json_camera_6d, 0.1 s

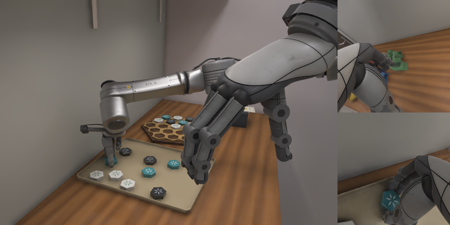R -201 157 943, -4 93 36, -22 -36 91, 40, tips 14 20 134, 26 76 136, 7 75 136, -11 43 72. L 85 51 333, -4 93 36, 95 -8 31, 104, tips 9 10 133, 25 -112 135, 6 -113 135, -11 -113 131. Base. Camera 514, 4 -93 -36
{"right": {"position": [-0.201, 0.157, 0.943], "rotation": [-0.973, 0.043, -0.225, -0.225, -0.360, 0.905], "gripper": 0.040, "thumb": [0.014, 0.020, 0.134], "index": [0.026, 0.076, 0.136], "middle": [0.007, 0.075, 0.136], "ring": [-0.011, 0.043, 0.072]}, "left": {"position": [0.085, 0.051, 0.333], "rotation": [-0.316, -0.350, 0.882, 0.948, -0.076, 0.310], "gripper": 0.104, "thumb": [0.009, 0.010, 0.133], "index": [0.025, -0.112, 0.135], "middle": [0.006, -0.113, 0.135], "ring": [-0.011, -0.113, 0.131]}, "base": [0.000, 0.000, 0.000]}

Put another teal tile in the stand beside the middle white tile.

{"right": {"position": [-0.200, 0.150, 0.941], "rotation": [-0.973, 0.043, -0.225, -0.225, -0.360, 0.905], "gripper": 0.022, "thumb": [0.015, 0.028, 0.133], "index": [0.026, 0.072, 0.135], "middle": [0.007, 0.075, 0.135], "ring": [-0.011, 0.043, 0.069]}, "left": {"position": [0.085, 0.051, 0.333], "rotation": [-0.316, -0.350, 0.882, 0.948, -0.077, 0.309], "gripper": 0.104, "thumb": [0.009, 0.010, 0.133], "index": [0.025, -0.112, 0.135], "middle": [0.006, -0.113, 0.135], "ring": [-0.011, -0.113, 0.131]}, "base": [0.000, 0.000, 0.000]}
